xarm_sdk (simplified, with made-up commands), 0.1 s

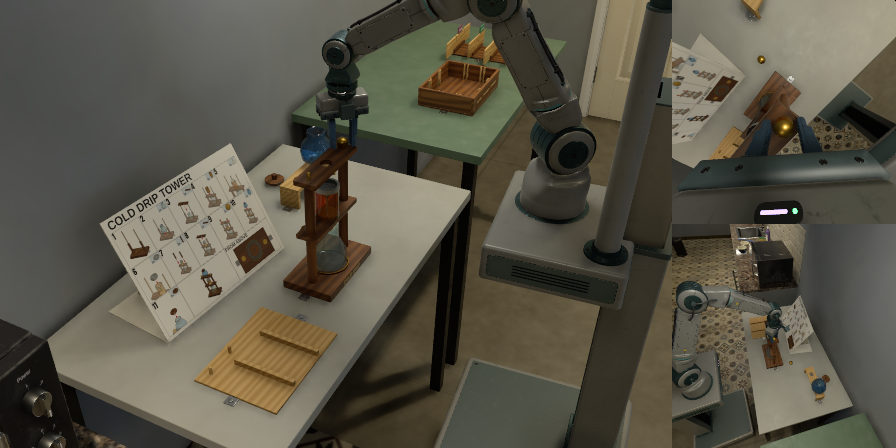R 539 94 320, 0 0 -100, -77 -63 0, 37. Base. Camera -68 1550 1167, 33 -76 -56, -92 -39 -1
arm.set_servo_cartesian([538.8, 94.3, 320.1, 179.8, -0.1, -50.6])
arm.set_gripper_position(283)
base.move(0.0, 0.0, 0.0)

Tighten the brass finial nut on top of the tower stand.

arm.set_servo_cartesian([538.9, 94.4, 320.0, 179.8, -0.1, -24.1])
arm.set_gripper_position(121)
base.move(-0.2, 0.0, 0.0)
